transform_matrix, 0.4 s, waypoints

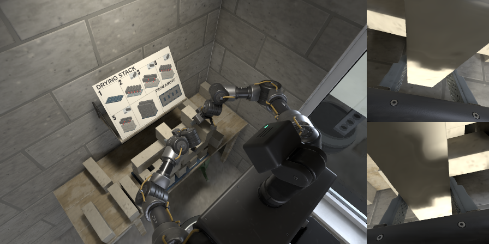R 548 -297 1004, 38 0 -92, -1 100 0, 60. L 552 -112 1014, 62 0 -78, 0 100 0, 60. Base. Camera 97 297 2068, 38 -41 -83, -67 -74 5
right matrix: -0.925 -0.006 0.380 0.548 -0.005 1.000 0.004 -0.297 -0.380 0.002 -0.925 1.004; gripper: 0.060
left matrix: -0.785 -0.003 0.620 0.552 -0.001 1.000 0.004 -0.112 -0.620 0.003 -0.785 1.014; gripper: 0.060
base: 0.000 0.000 0.000

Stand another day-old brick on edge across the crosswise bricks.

right matrix: -0.921 -0.003 0.390 0.565 -0.003 1.000 0.001 -0.295 -0.390 0.000 -0.921 1.013; gripper: 0.050
left matrix: -0.779 -0.004 0.627 0.567 -0.002 1.000 0.005 -0.111 -0.627 0.003 -0.779 1.022; gripper: 0.050
base: -0.020 0.000 0.000
